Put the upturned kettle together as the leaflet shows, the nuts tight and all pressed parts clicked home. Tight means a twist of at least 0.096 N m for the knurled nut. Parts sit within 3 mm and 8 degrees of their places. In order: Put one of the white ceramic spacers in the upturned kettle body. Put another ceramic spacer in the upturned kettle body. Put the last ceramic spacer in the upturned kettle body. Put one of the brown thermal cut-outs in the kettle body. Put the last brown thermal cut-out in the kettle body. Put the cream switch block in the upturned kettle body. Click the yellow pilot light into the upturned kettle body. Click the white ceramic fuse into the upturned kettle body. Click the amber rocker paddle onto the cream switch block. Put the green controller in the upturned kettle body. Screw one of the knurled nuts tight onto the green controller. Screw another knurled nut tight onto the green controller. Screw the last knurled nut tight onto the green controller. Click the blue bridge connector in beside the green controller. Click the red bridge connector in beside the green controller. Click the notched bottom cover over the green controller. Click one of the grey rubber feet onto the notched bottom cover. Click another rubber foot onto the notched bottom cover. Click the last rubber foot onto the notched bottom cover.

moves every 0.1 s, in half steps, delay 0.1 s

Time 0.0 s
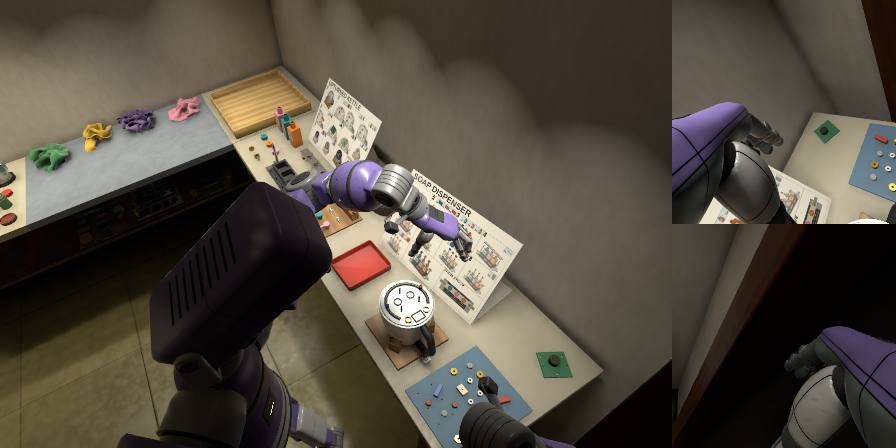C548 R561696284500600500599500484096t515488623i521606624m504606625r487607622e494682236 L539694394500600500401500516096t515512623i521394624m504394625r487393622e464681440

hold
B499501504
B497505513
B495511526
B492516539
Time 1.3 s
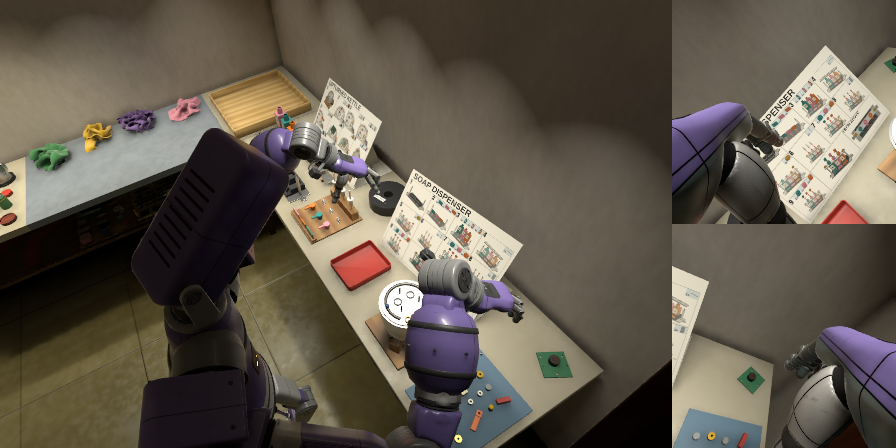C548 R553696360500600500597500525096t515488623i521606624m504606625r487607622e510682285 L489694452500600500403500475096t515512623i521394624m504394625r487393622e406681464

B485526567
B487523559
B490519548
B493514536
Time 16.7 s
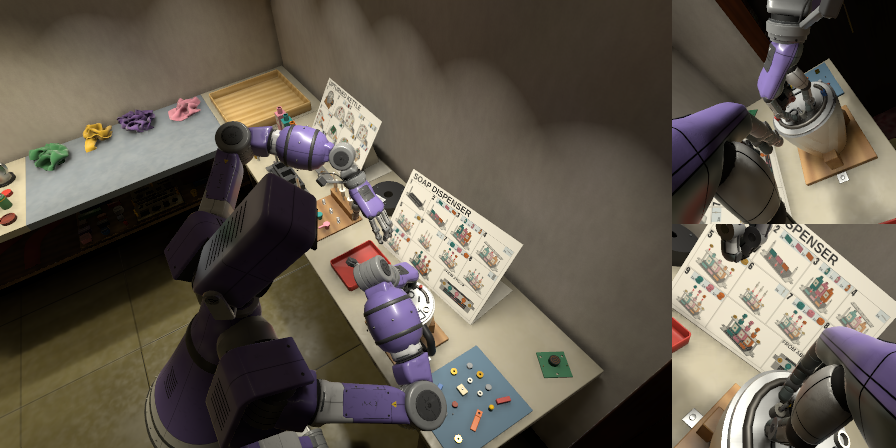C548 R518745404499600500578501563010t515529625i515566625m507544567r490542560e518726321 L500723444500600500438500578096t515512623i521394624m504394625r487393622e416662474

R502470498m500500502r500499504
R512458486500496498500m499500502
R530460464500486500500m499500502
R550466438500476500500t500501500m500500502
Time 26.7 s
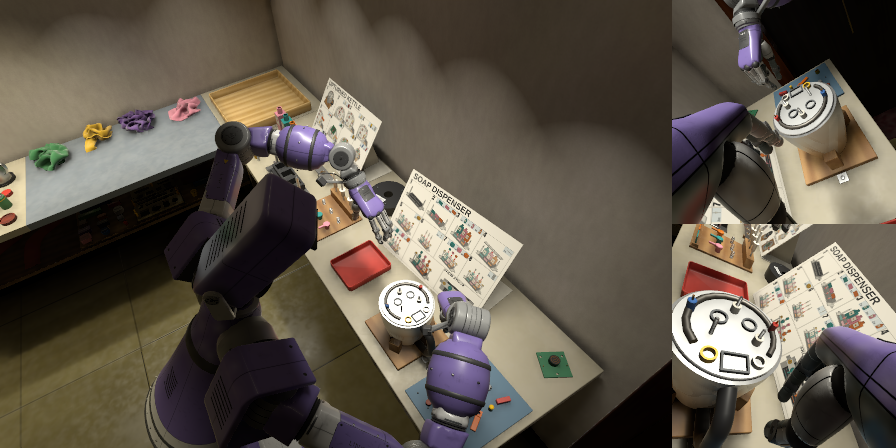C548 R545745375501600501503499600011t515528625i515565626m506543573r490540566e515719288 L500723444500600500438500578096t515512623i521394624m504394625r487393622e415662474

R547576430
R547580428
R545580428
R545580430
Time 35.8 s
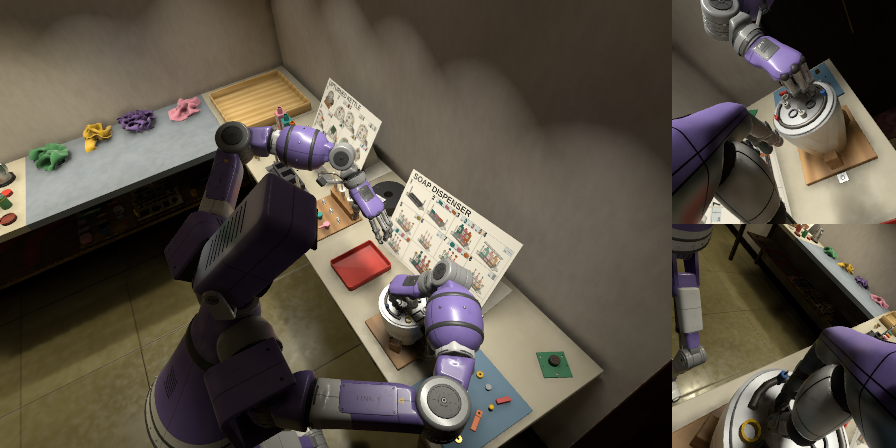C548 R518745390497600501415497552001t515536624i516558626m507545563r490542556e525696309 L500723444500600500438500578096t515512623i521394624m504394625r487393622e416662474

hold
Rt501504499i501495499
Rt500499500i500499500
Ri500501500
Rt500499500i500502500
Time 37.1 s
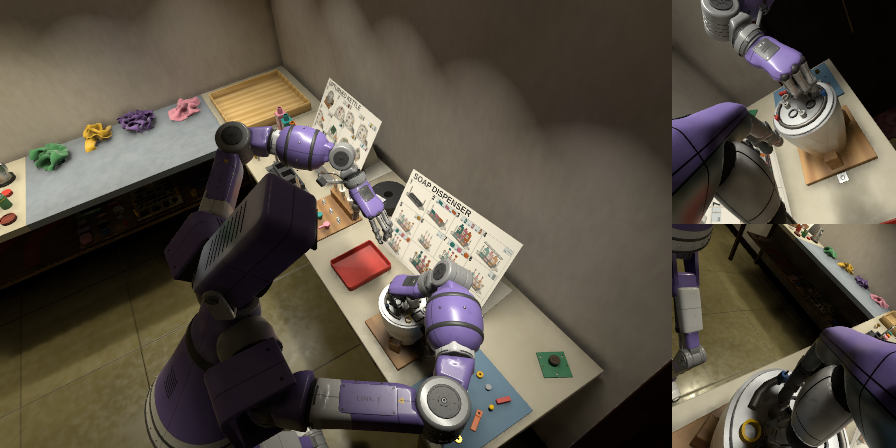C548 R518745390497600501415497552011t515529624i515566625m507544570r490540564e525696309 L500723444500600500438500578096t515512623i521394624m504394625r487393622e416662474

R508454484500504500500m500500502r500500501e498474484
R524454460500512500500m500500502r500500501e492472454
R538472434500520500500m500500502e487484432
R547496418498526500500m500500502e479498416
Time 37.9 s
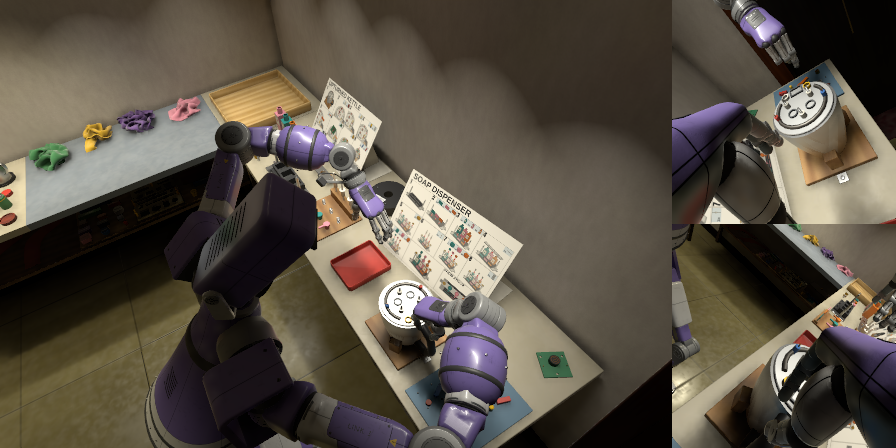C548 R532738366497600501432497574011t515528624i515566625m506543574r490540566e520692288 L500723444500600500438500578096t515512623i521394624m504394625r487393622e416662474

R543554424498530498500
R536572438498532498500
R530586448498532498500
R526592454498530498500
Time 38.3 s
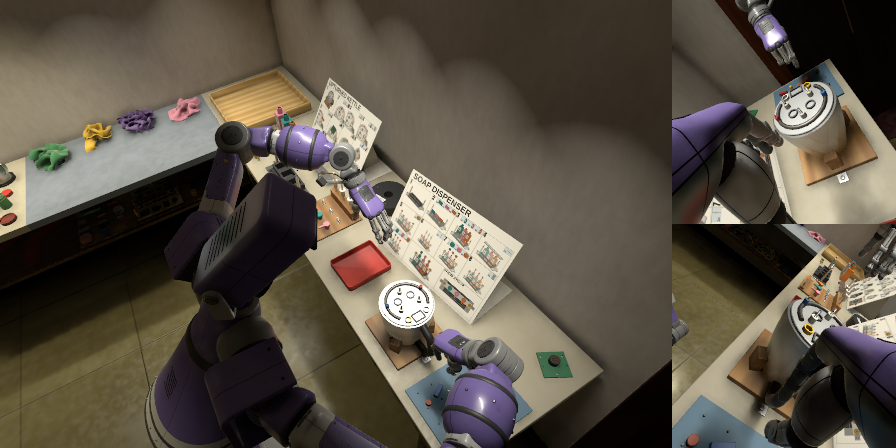C548 R540751352498600501451498587011t515528624i515566625m506543574r490540566e513695275 L500723444500600500438500578096t515512623i521394624m504394625r487393622e416662474

R524592456500530498500
R524592456500532498500
R522586458500532498500e486510484
R518570466500532498500e486508486
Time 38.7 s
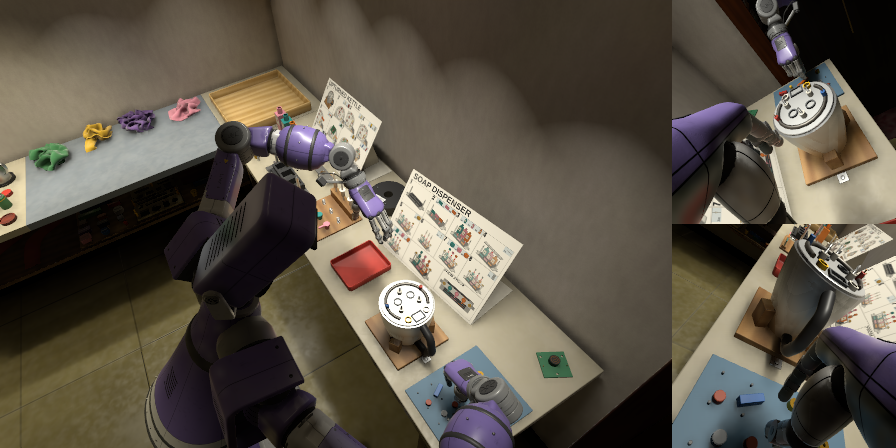C548 R546771342499600500472499596011t515528624i515566625m506543574r490540566e508700270 L500723444500600500438500578096t515512623i521394624m504394625r487393622e416662474

R514544480500524498500
R504522490498512498500
hold
R500498500
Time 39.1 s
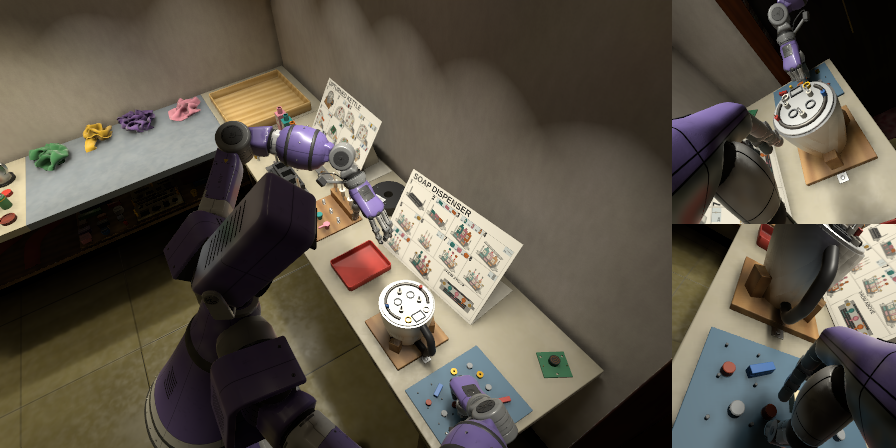C548 R548779338500600500485500599011t515528624i515566625m506543574r490540566e507702268 L500723444500600500438500578096t515512623i521394624m504394625r487393622e416662474

hold
hold
R500510508t500499500i500501500
R500520516
R500526516
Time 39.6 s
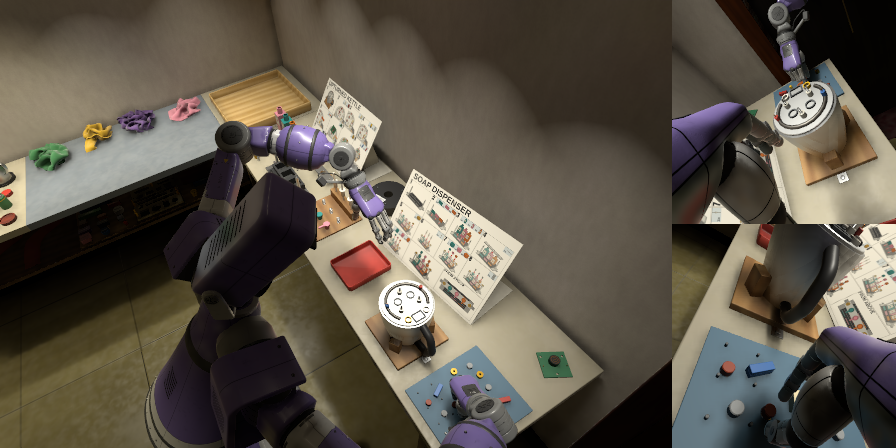C548 R548779339500600500485500599011t515528624i515566625m506543574r490540566e507702268 L500723444500600500438500578096t515512623i521394624m504394625r487393622e416662474

R500524510
R500522504
R500518502
hold
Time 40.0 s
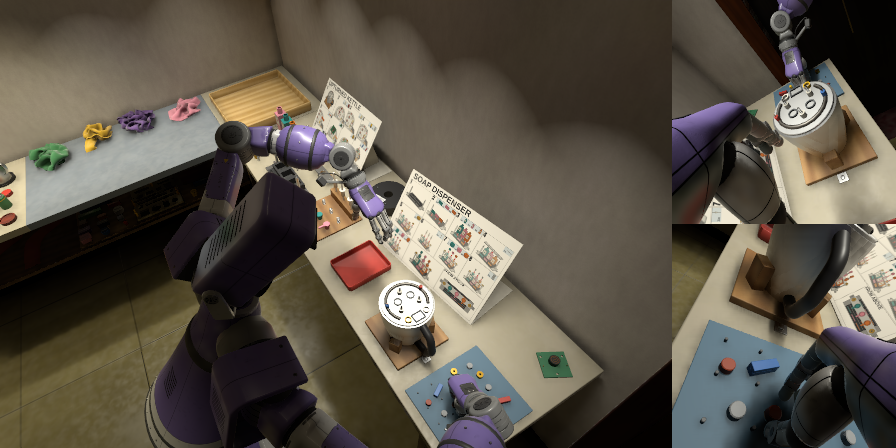C548 R548784341500600500485500599012t515528624i515567625m506543574r490540566e508704271 L500723444500600500438500578096t515512623i521394624m504394625r487393622e416662474

R500504500
hold
hold
Rt500505500i500495500
hold
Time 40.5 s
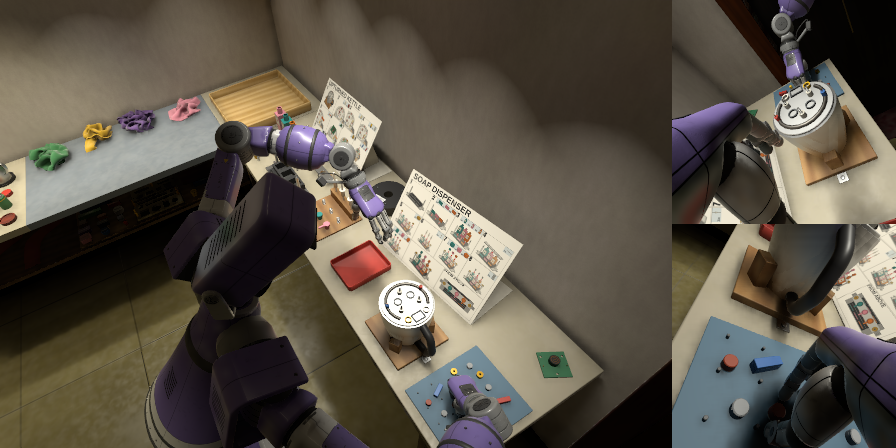C548 R548785341500600500485500599012t515528624i515567625m506543574r490540566e509705271 L500723444500600500438500578096t515512623i521394624m504394625r487393622e416662474

Rt500505500i500495500
Rt500504500i501495500
Rt500504500i501495500
Rt499500500i500498500
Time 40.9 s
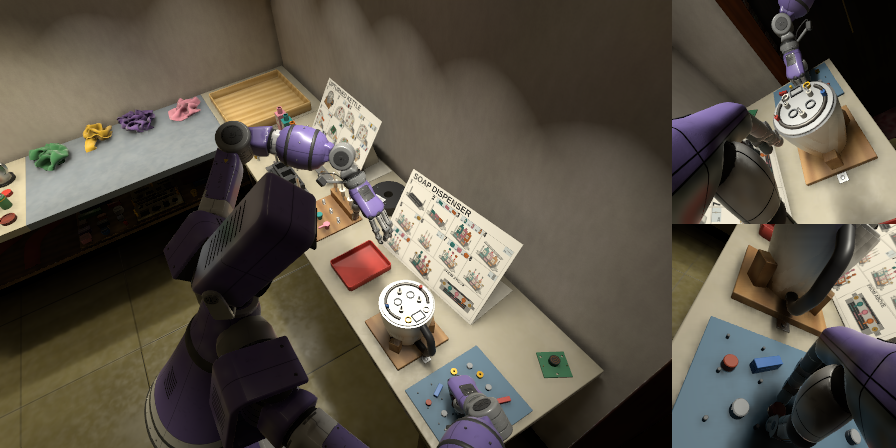C548 R548785341500600500485500599004t515533625i516561626m506543574r490540566e509705271 L500723444500600500438500578096t515512623i521394624m504394625r487393622e416662474

Rt500504498i500495498m500500499r500500499
Rt501507497i501493497m500500497r500500497
R500488500
R500466500t501508498m500500497r500500497
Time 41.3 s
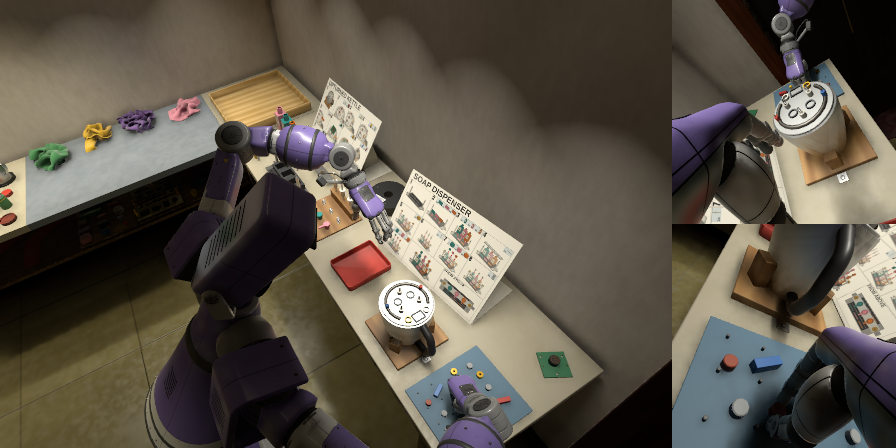C548 R548785341500600500485500599003t515533624i516559625m507544572r490540564e509705271 L500723444500600500438500578096t515512623i521394624m504394625r487393622e416662474

R498438508502502500500m500500497r500500497
R492418520500508502500i501493498m500500497
R488406536500514500500m500500497r500500497
R484406550500518500500e498466492
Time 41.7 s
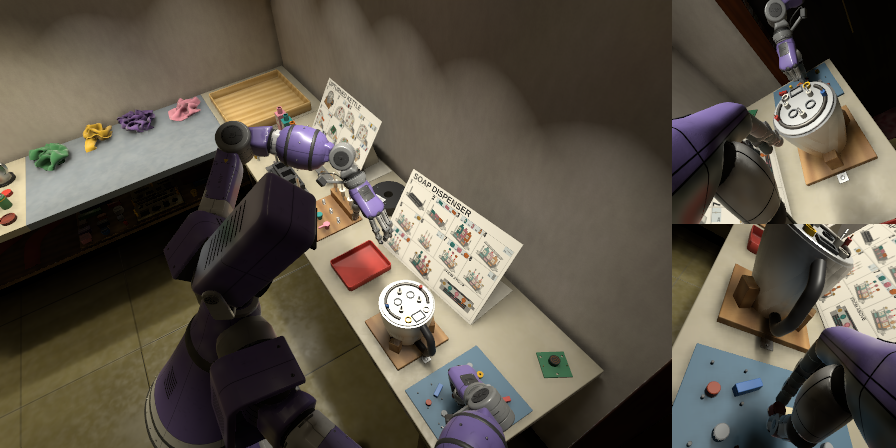C548 R547771344500600500489500599003t515534624i516560625m507544569r490540561e507701268 L500723444500600500438500578096t515512623i521394624m504394625r487393622e416662474

R480410558500520500500m500500497r500501498
R478410562500522502500
R478412562500522502500
R478412562502522500500m500501498r500501499
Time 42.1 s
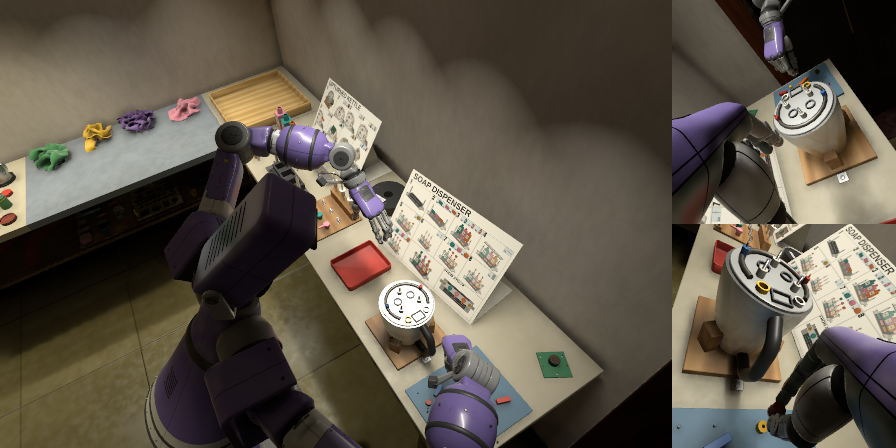C548 R543753356500600500504500600003t515534624i516560625m507544566r490541559e508695268 L500723444500600500438500578096t515512623i521394624m504394625r487393622e416662474

R478414564502524500500
R476416566500524502500
R473434574500522502500e532466548
R467460588500522500500
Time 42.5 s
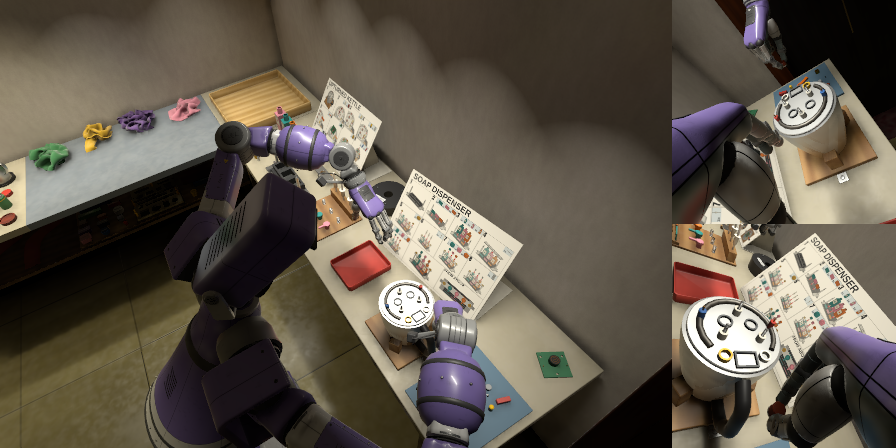C548 R538735369500600500520500598003t515534624i516560625m507545564r490542558e512690273 L500723444500600500438500578096t515512623i521394624m504394625r487393622e416662474

R463486598500522500500
R463510602500524500500
R465520600502524500500
R465528596502522500500e531498596
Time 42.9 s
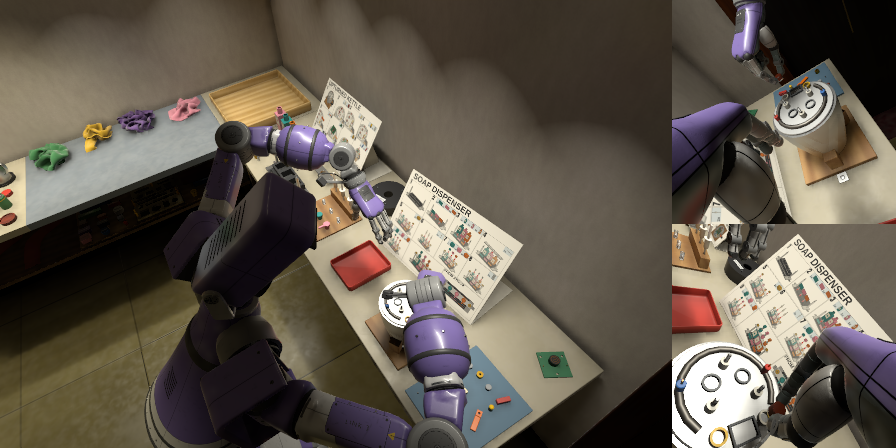C548 R530733389500600500536500593003t515534624i516560625m507545564r490542558e520686289 L500723444500600500438500578096t515512623i521394624m504394625r487393622e416662474

R471536576502522500500
R484546542500524500500
R494540512502518500500
R498524500
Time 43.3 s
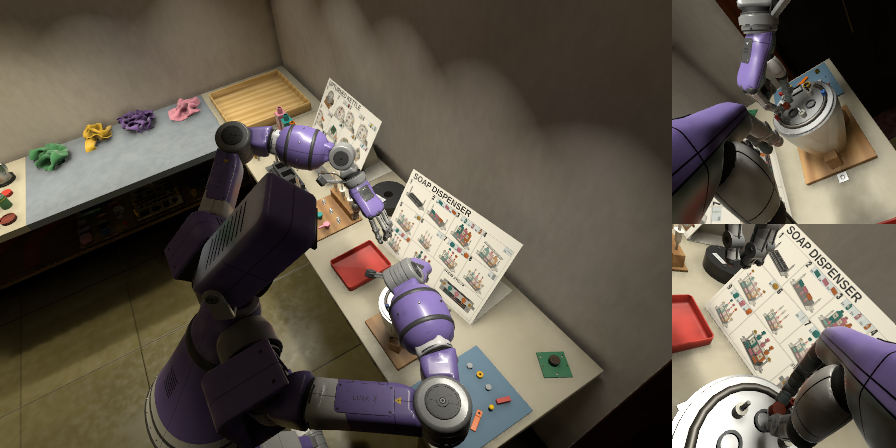C548 R526741402500600500550500586003t515534624i516560625m507545564r490542558e525687305 L500723444500600500438500578096t515512623i521394624m504394625r487393622e416662474

R500506498500502500500
hold
hold
R500504498
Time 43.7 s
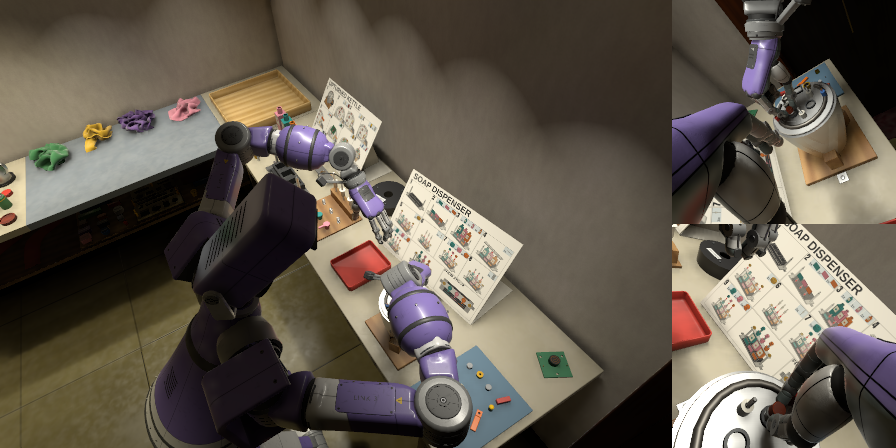C548 R525743402500600500552500586003t515534624i516560625m507545564r490542558e525689306 L500723444500600500438500578096t515512623i521394624m504394625r487393622e416662474

R500508496
R500512498
R500512500
hold
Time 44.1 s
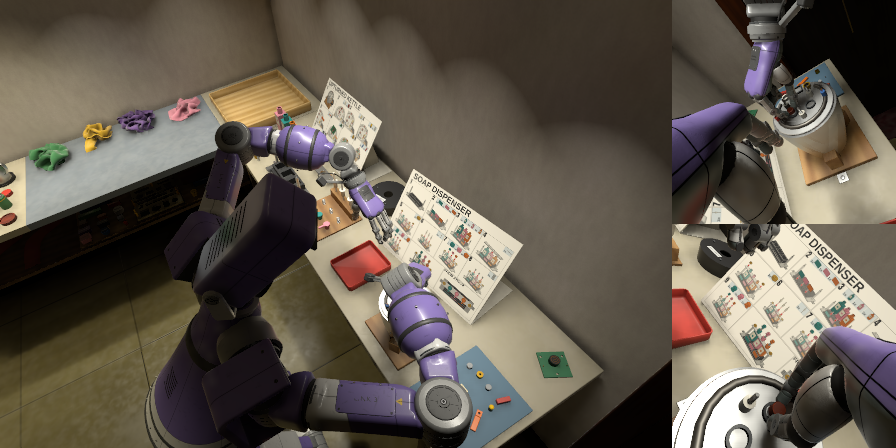C548 R525744402500600500552500586003t515534624i516560625m507545564r490542558e525689306 L500723444500600500438500578096t515512623i521394624m504394625r487393622e416662474

hold
hold
Rt501504499i500497499
Rt500499500i500499500
Ri500501500
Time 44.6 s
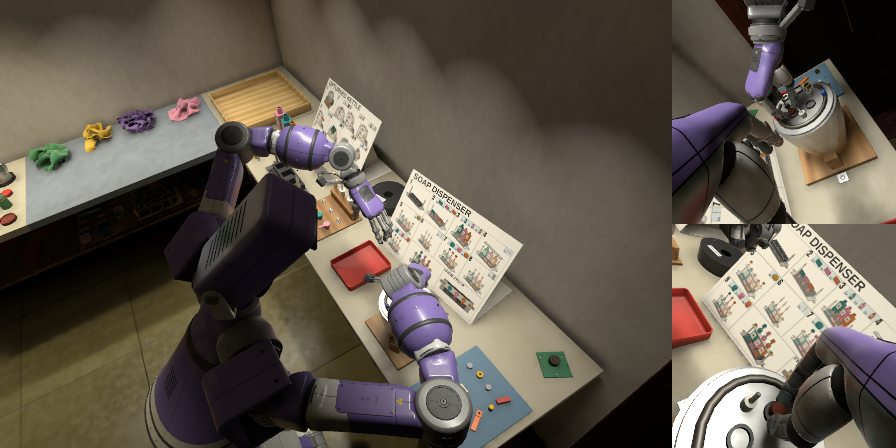C548 R525745402500600500552500586003t515534624i516560625m507545564r490542558e525690306 L500723444500600500438500578096t515512623i521394624m504394625r487393622e416662474

Rt500499500i500502500
Rt500498500i500503500
Rt500497500i500503500
Rt500497500i500504500
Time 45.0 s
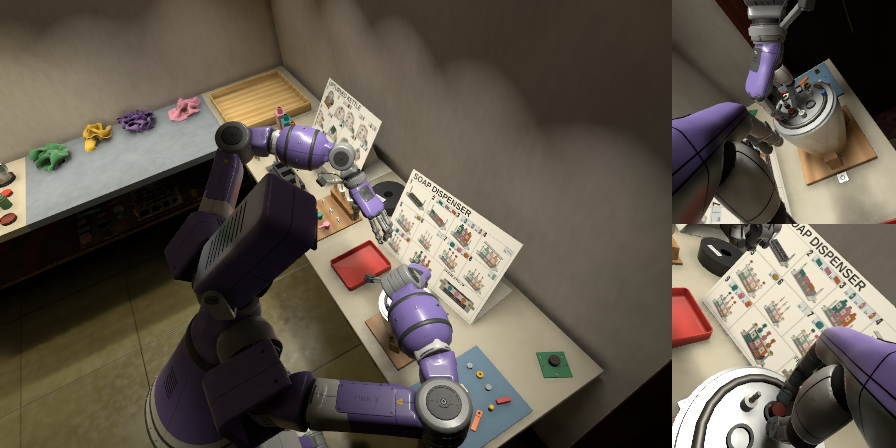C548 R525745402500600500552500586007t515531624i516562625m507545564r490542558e525690306 L500723444500600500438500578096t515512623i521394624m504394625r487393622e416662474

hold
Rm500500502r500500501
Rt500499500i499501500m500498504r500499504
R500488500i499501500m500500506r500499506
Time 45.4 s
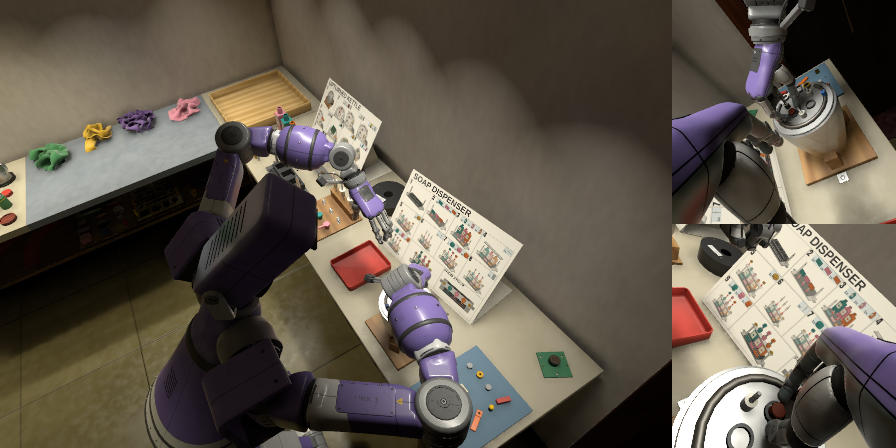C548 R525745402500600500552500586011t515529624i516565625m507545565r490542558e525690306 L500723444500600500438500578096t515512623i521394624m504394625r487393622e416662474

R500464500t500499500m500499506r500499506
R502448484500506498500t500499500m499500505
R504450454500512500500r500500502e488468460
R509466422500520500500m500500502r500500501
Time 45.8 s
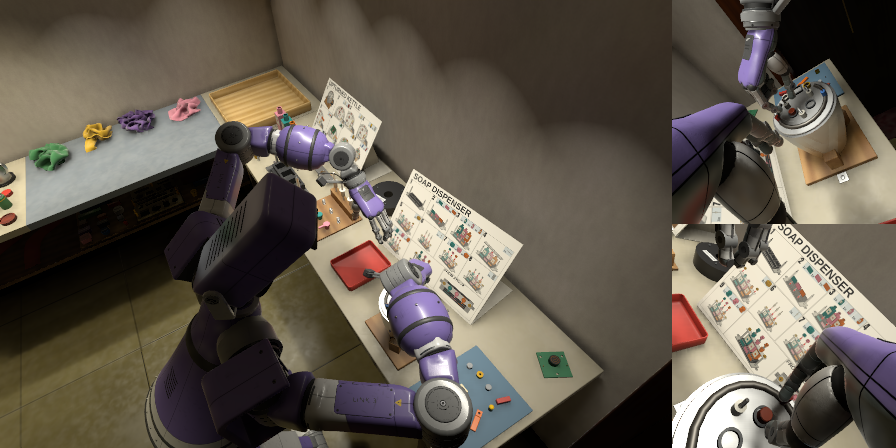C548 R526737400500600500554499584012t515528624i515566625m506543572r490540565e525687305 L500723444500600500438500578096t515512623i521394624m504394625r487393622e416662474

R515492404500526500500m500500502r500500501
R517510398498530500500
R519514396498532500500
R519518394500532502500
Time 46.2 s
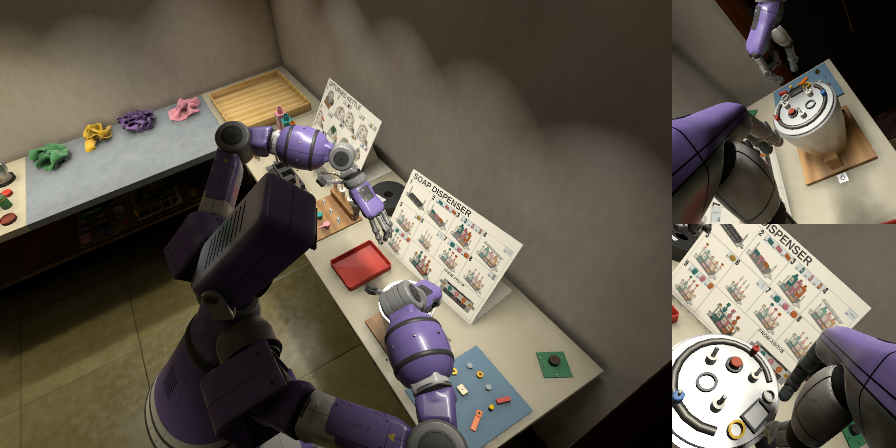C548 R529736380501600500569499572012t515528624i515566625m506543574r490540566e520686288 L500723444500600500438500578096t515512623i521394624m504394625r487393622e416662474

R519522390500532502500
R519538400498532500500
R515564418498532500500
R508588436498532500500
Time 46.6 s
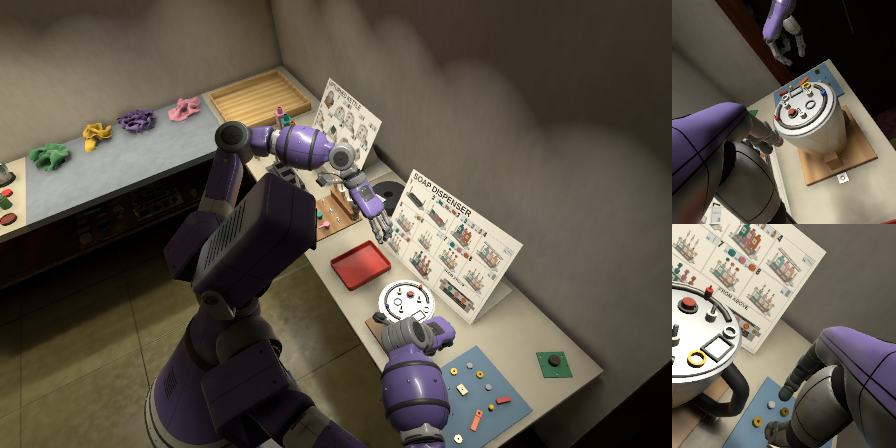C548 R533742358500600500584500554012t515528624i515566625m506543574r490541566e509690270 L500723444500600500438500578096t515512623i521394624m504394625r487393622e416662474

R500600454498530500500e488526486
R490608462500532500500e498528498
R482606464500532500500e502532504
R474600464500532500500e504532506
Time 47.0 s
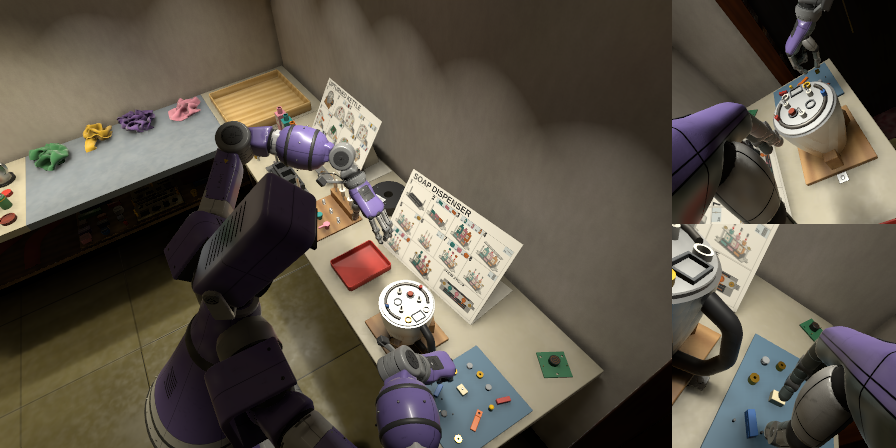C548 R532763349500600500594500534012t515528624i515566625m506543574r490541566e506696266 L500724444500600500438500578096t515512623i521394624m504394625r487393622e416662474

R476580468500530498500e506530512
R482556478498524498500e510522514
R490526490
R496506498500504500500
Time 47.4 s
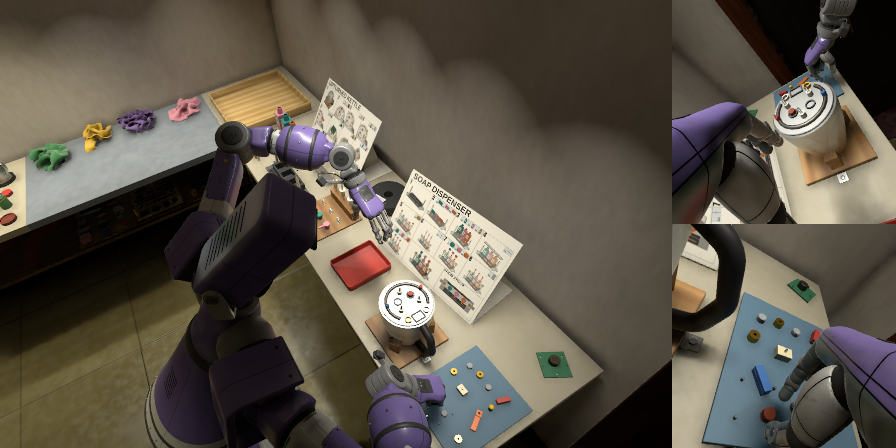C548 R528778343501600500599499516012t515528624i515566625m506543574r490541566e507702268 L500723444500600500438500578096t515512623i521394624m504394625r487393622e416662474

hold
hold
R510510500
R518520500
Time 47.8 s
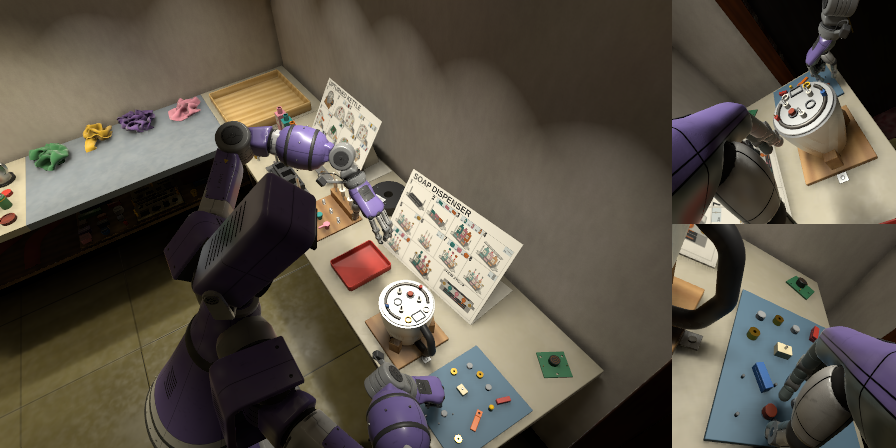C548 R528778343501600500599499515012t515528624i515566625m506543574r490541566e507702268 L500723444500600500438500578096t515512623i521394624m504394625r487393622e416662474

R516526500
R510524500500500502500
R506522500
R502518500
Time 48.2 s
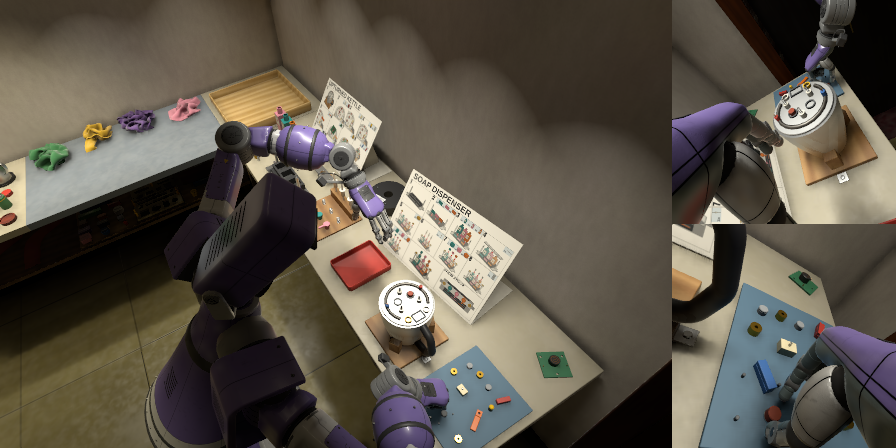C548 R531783343500600500599500515012t515528624i515566625m506543574r490541566e508704270 L500723444500600500438500578096t515512623i521394624m504394625r487393622e416662474

R500512500
hold
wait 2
Rt500504500i500496500
hold
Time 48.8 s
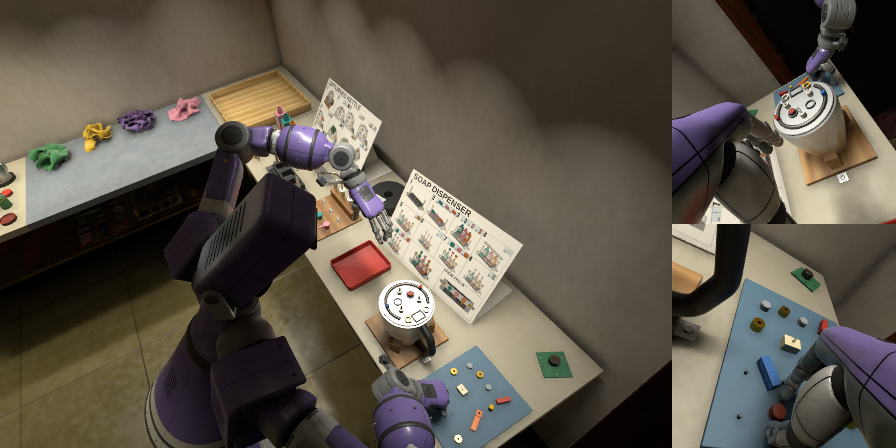C548 R531785343500600500599500515012t515528624i515566625m506543574r490541566e508705270 L500723444500600500438500578096t515512623i521394624m504394625r487393622e416662474

Rt500504500i500496500
Rt500504500i500496500
Ri500496500
Rt500504500i501495500
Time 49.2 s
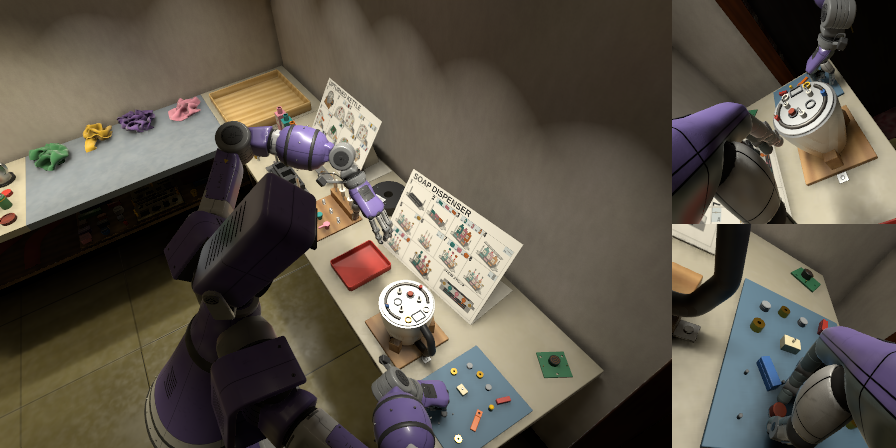C548 R531785343500600500599500515004t515533624i515561625m506543574r490541566e508705270 L500723444500600500438500578096t515512623i521394624m504394625r487393622e416662474

Rt500501500i500498500
Rt501505498i501495498m500500498r500500499
Rt501507498i501494498m500500497r500500497
Rt501508498i501492498m500500497
R500486500m500500497r500500497
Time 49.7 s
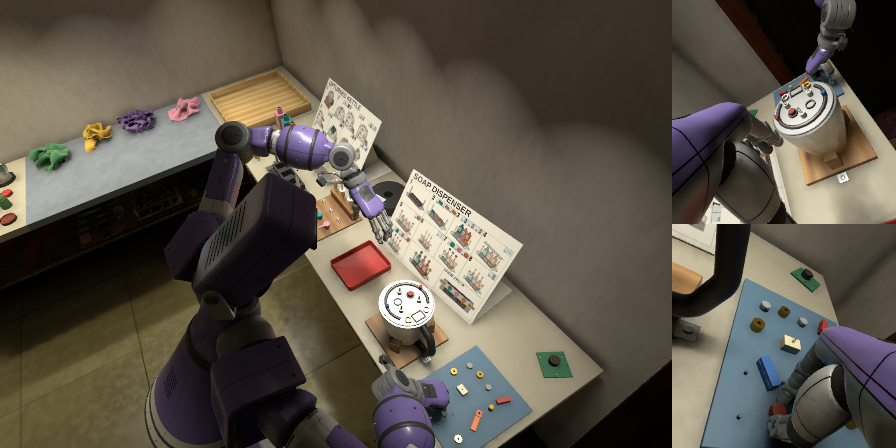C548 R531785343500600500599500515003t515534624i516560625m506543573r490541565e508705270 L500723444500600500438500578096t515512623i521394624m504394625r487393622e416662474

R500462500m500500497r500500497
R504430504m500500497
R510406510m500500497r500500497
R516392526500494500500
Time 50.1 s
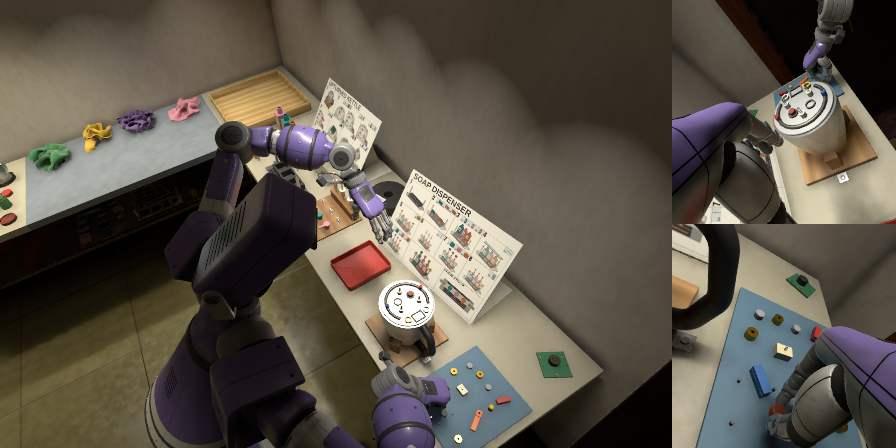C548 R531778343500600500599500515003t515534624i516559626m506544569r490541561e507702268 L500723444500600500438500578096t515512623i521394624m504394625r487393622e416662474

R514396546498484500500m500500497r500501498e518462516
R508400562498476500500
R495404572500472500500
R485408574500472500500m500501499r500501499
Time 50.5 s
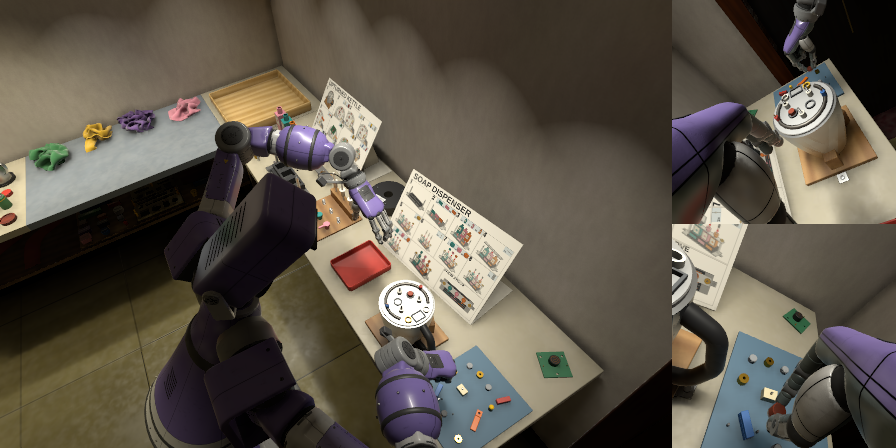C548 R534756351500600500597500524003t515534624i516559626m506544566r490541558e510695271 L500723444500600500438500578096t515512623i521394624m504394625r487393622e416662474

R479408574500472500500
R473416576500472500500e532458556
R467430582500472500500e534460564
R463456592500472500500e535472580
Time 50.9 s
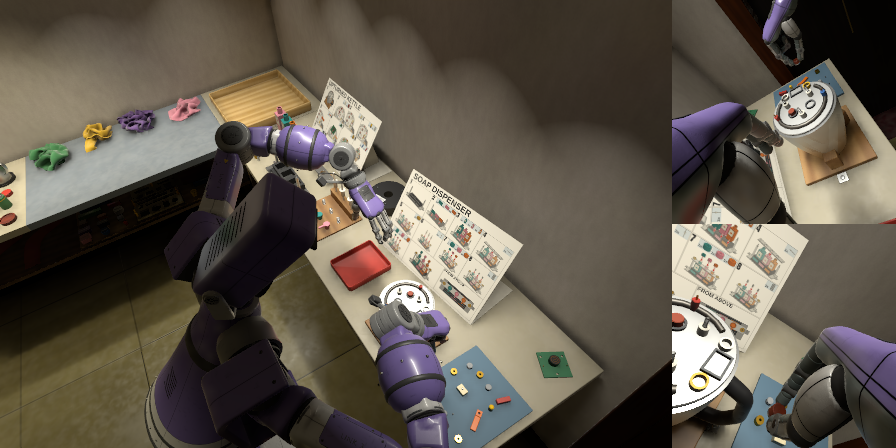C548 R530738367500600500590500543003t515534624i516559626m506545565r490542557e516688281 L500723444500600500438500578096t515512623i521394624m504394625r487393622e416662474

R461488602500472502500e535486594
R461512604502474502500e529494596
R459530598502472500500
R465538576502472500500
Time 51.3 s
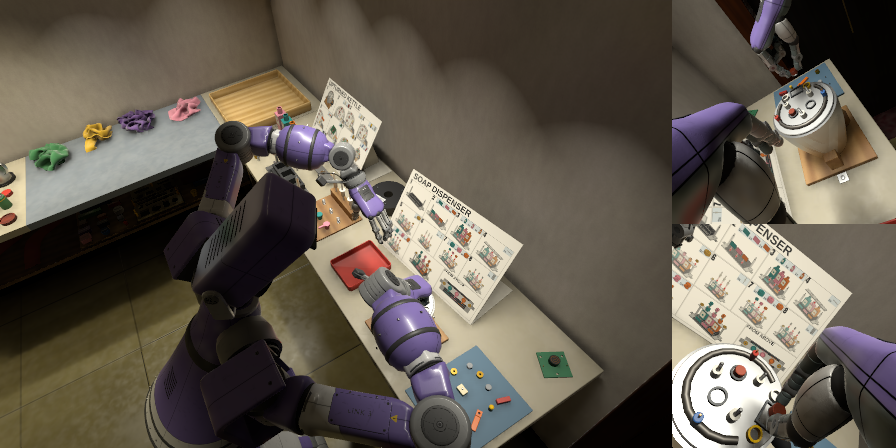C548 R522733387500600499580501560003t515534624i516559626m506545565r490542557e523683299 L500723444500600500438500578096t515512623i521394624m504394625r487393622e416662474

R480550538500472500500
R492546510502478500500
R498526498
hold
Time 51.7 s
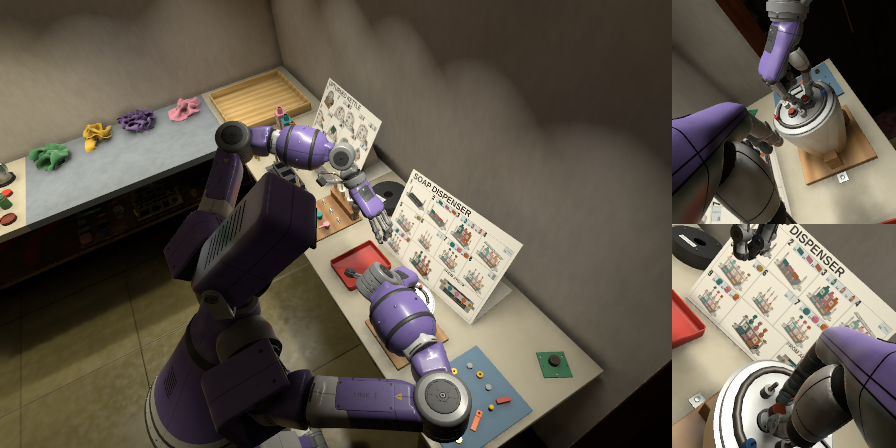C548 R517742397500600499567500574003t515534624i516559626m506545565r490542557e525688307 L500724444500600500438500578096t515512623i521394624m504394625r487393622e416662474

hold
hold
R500504498
R500506498
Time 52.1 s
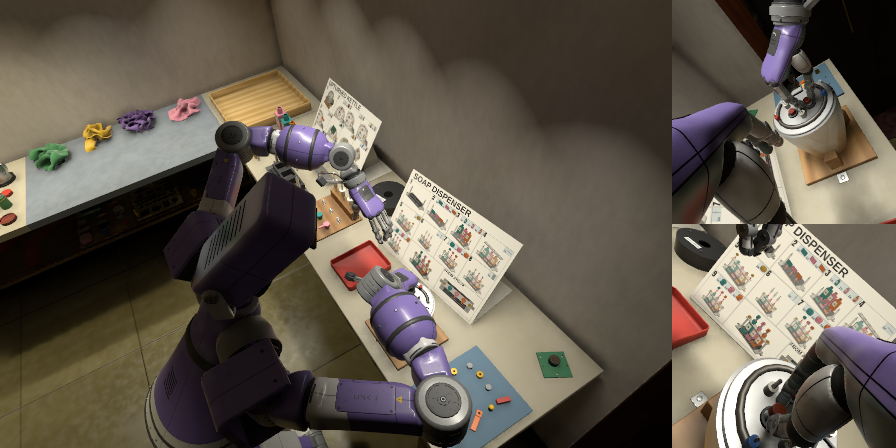C548 R516743397500600500566500575003t515534624i516559626m506545565r490542557e525689307 L500723444500600500438500578096t515512623i521394624m504394625r487393622e416662474

R498508498
R500510500
R500508500
hold
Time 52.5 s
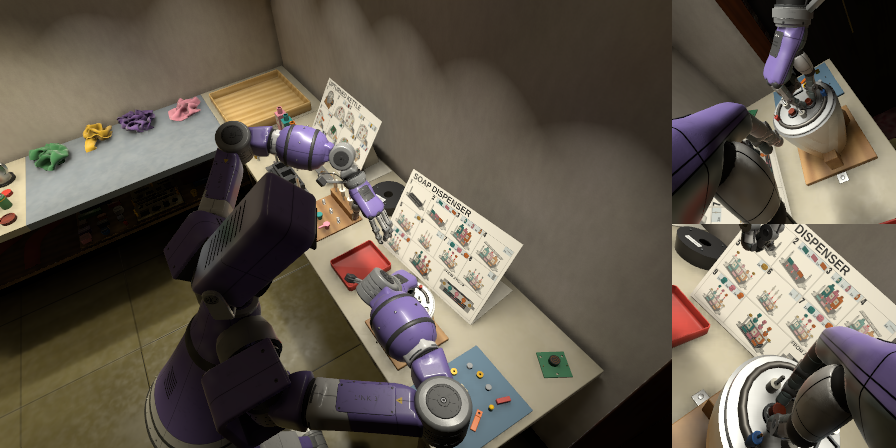C548 R516744397500600500566500575003t515534624i516559626m506545565r490542557e525690306 L500723444500600500438500578096t515512623i521394624m504394625r487393622e416662474

hold
Rt500505498i501495498
Rt500502500i500498500
Rt500499500i500501500
Rt500499500i500501500
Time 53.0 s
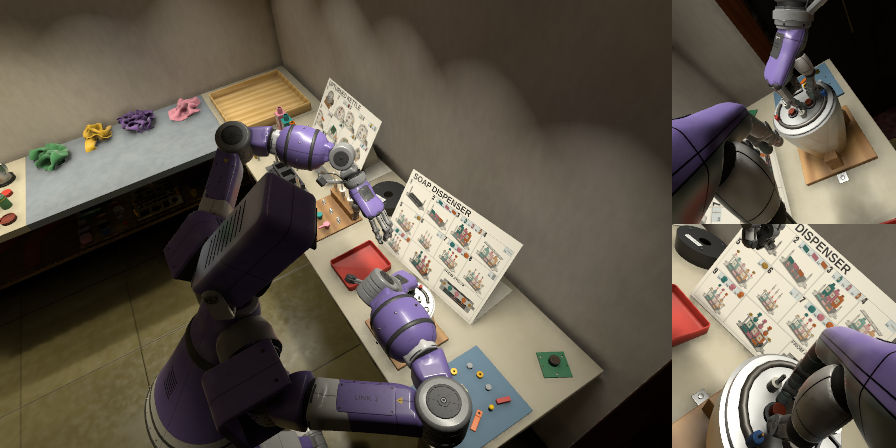C548 R516745397500600500566500575004t515533624i516560626m506545565r490542557e525690306 L500723444500600500438500578096t515512623i521394624m504394625r487393622e416662474

Rt500498500i500502500
Rt500498500i499503500
Rt500495500i499507500m500500501r500499501
Rt500496500i499505500m500500502r500499505
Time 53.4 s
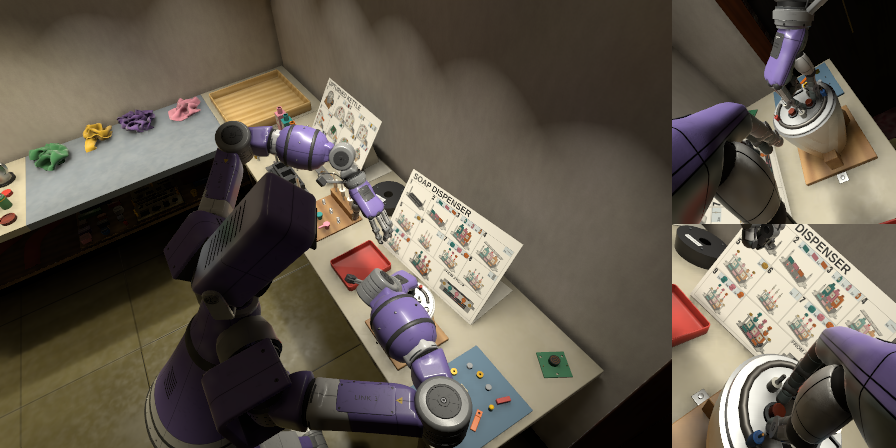C548 R516745397500600500566500575007t515531624i515562626m506545565r490542557e525690306 L500723444500600500438500578096t515512623i521394624m504394625r487393622e416662474

Rm500497505r500499505
Rm500498505r500499506
Rm500500503r500499504
Rm500500502
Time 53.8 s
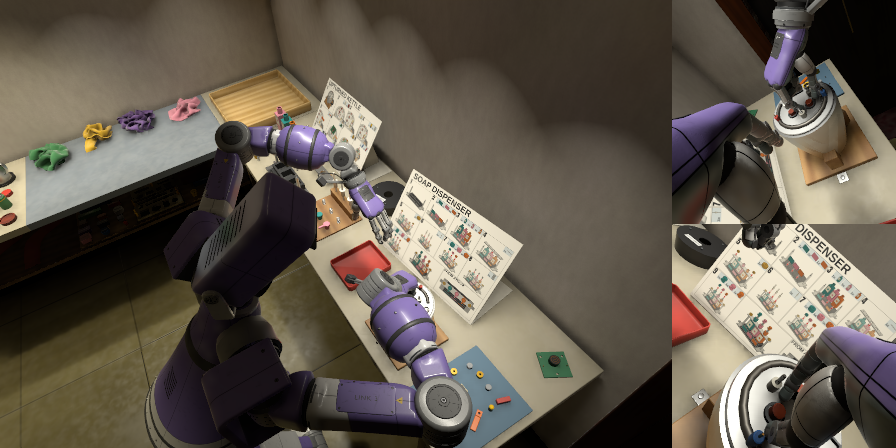C548 R516745397500600500566500575012t515527624i515567626m507542569r490541563e525690306 L500723444500600500438500578096t515512623i521394624m504394625r487393622e416662474

R500496500i500499499m500500502
R500478500m500500502r500500501
R502458496m500500502
R516448476500502498500m500500502e492466472
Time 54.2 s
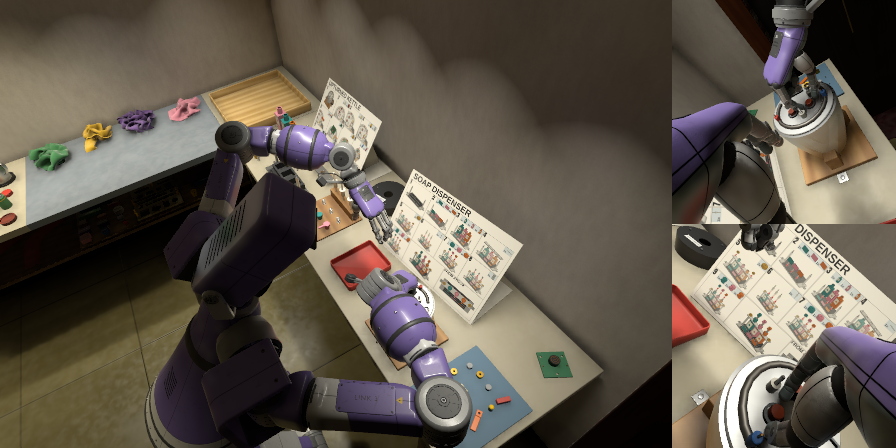C548 R516743397500600500566500575012t515527624i515566625m507543572r490540566e525690306 L500723444500600500438500578096t515512623i521394624m504394625r487393622e416662474

R534454452500506498500m500501502
R551478430500510500500
R559504418500512502500
R561516416500512502500
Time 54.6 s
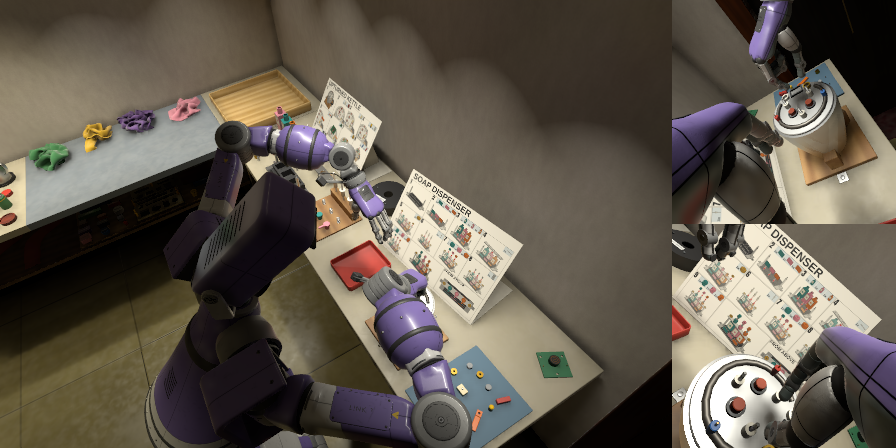C548 R523735388501600501569499572012t515527624i515566625m507543574r490540566e522685296 L500723444500600500438500578096t515512623i521394624m504394625r487393622e416662474

R561518416500512500500
R559530418500512500500
R555544422500512500500e462514440
R549564432498512500500
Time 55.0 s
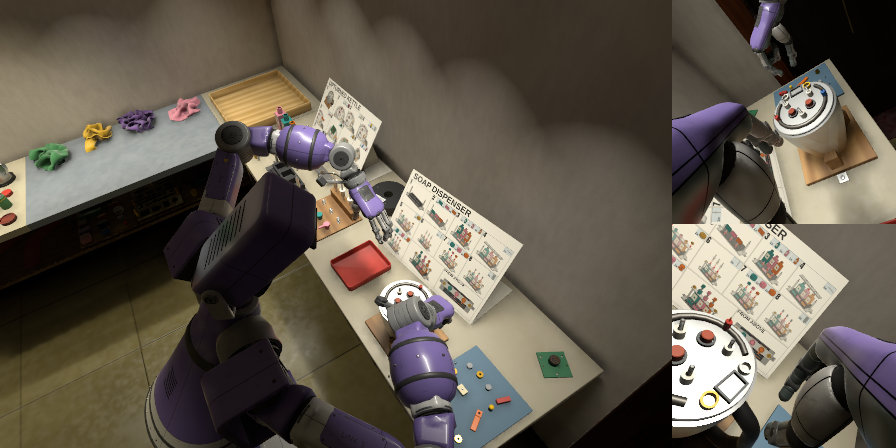C548 R535739371500600501575499566012t515527624i515566625m507543574r490540566e515689278 L500723444500600500438500578096t515512623i521394624m504394625r487393622e416662474

R538578448498512500500
R532590454500514500500
R530594456500514500500
R530594458500512498500
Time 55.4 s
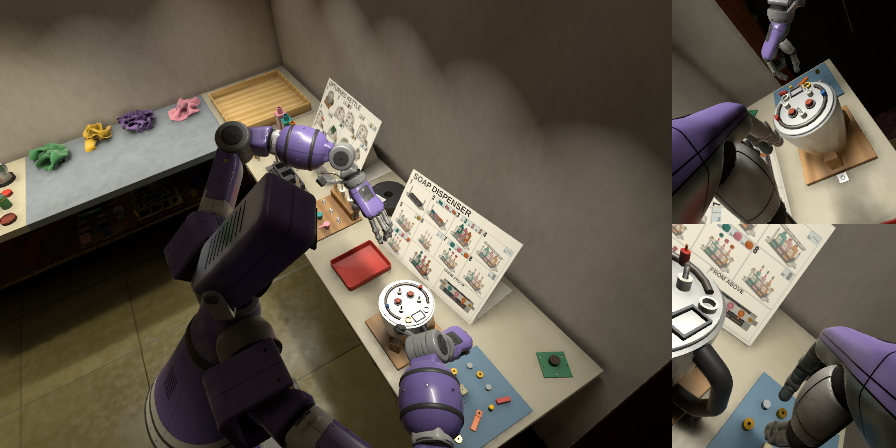C548 R544755359500600500581500559012t515527624i515566625m507543574r490540566e510694271 L500723444500600500438500578096t515512623i521394624m504394625r487393622e416662474

R528590462500512498500
R524580466500512500500
R518558474500512500500e502512504
R510534484
